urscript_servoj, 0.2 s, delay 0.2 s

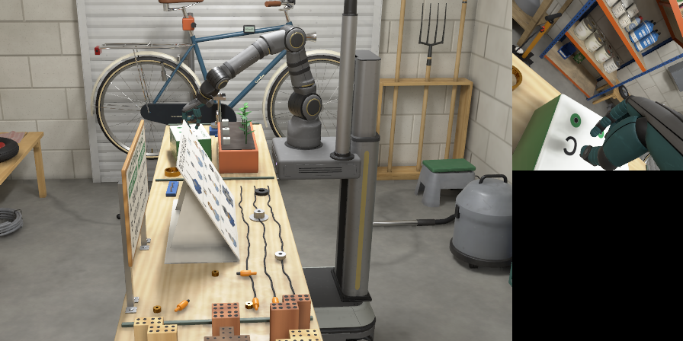R joints -30 8 -8 112 -42 43 62, 486 84 136, -6 -16 -99, 96 -29 -1, 7, tips 13 25 104, 13 53 105, 5 37 62. Torso joints 521. Base. Camera 399 2283 766, -6 -94 -34, -100 7 0
servoj([-0.5161, 0.1373, -0.1475, 1.9462, -0.7282, 0.7520, 1.0741])
rq_move(232)
set_thumb([0.013, 0.025, 0.104])
set_index([0.013, 0.053, 0.105])
set_middle([0.005, 0.037, 0.062])
set_torso([0.521])
set_base([0.000, 0.000, 0.0000])

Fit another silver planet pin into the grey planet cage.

servoj([-0.5915, 0.3125, -0.0427, 1.7177, -0.6517, 0.6937, 1.0863])
